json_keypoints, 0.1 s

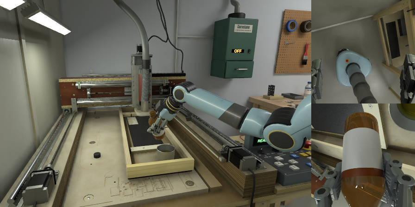R 668 -472 1017, 66 -16 -73, -38 76 -52, 52. L 294 326 1327, 35 -8 -93, 44 -86 24, 104. Camera 256 210 1319, 49 -83 -25, -86 -51 1
{"right": {"points": [588.6, -452.6, 1105.1, 681.9, -499.8, 1036.0, 654.1, -444.7, 998.5]}, "left": {"points": [251.5, 335.6, 1438.8, 321.5, 272.7, 1341.9, 266.5, 379.8, 1312.1]}}

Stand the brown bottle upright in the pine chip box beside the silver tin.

{"right": {"points": [591.4, -440.8, 1107.2, 679.7, -489.8, 1033.8, 660.7, -430.8, 1003.8]}, "left": {"points": [251.5, 335.8, 1438.8, 321.5, 272.8, 1341.9, 266.5, 379.9, 1312.0]}}
